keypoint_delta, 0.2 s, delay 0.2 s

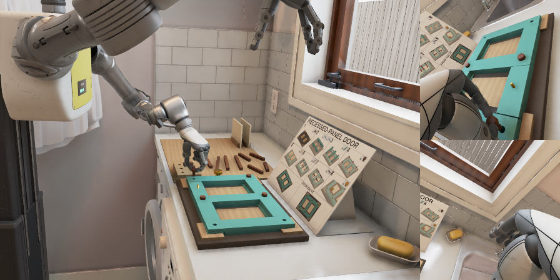R 156 32 841, 0 100 0, 100 0 -5, 104, tips 9 -10 133, 25 112 135, 7 113 135, -11 113 131. L -33 484 1267, 0 100 0, -83 0 56, 4, tips 17 -37 122, 19 -66 124, 7 -48 68, -11 -46 61. Base. Camera 560, 1 28 96, 100 -5 0

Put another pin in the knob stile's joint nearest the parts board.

R500500500 L502509500503500498496500503t500495499i501506498m500500500r500499500 B500500500
